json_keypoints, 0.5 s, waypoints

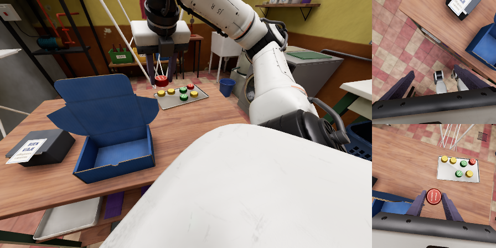R 413 -376 1036, 38 -23 -90, -56 -83 -2, 51. L 441 155 1001, 0 0 -100, 0 -100 0, 128. Base. Head -57 43. Camera 115 -70 1214, 40 -61 -68, -84 -54 0
{"right": {"points": [367.6, -348.0, 1144.0, 432.7, -346.7, 1037.1, 393.3, -405.2, 1035.8]}, "left": {"points": [440.9, 154.5, 1120.7, 441.0, 80.5, 1000.6, 440.8, 228.5, 1000.7]}, "base": [0.0, 0.0, 0.000], "head": [-0.999, 0.751]}

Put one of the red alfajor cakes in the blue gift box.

{"right": {"points": [356.8, -231.1, 1150.1, 412.6, -229.9, 1038.2, 377.5, -290.5, 1042.1]}, "left": {"points": [440.8, 154.7, 1120.7, 440.9, 80.7, 1000.7, 440.7, 228.7, 1000.7]}}
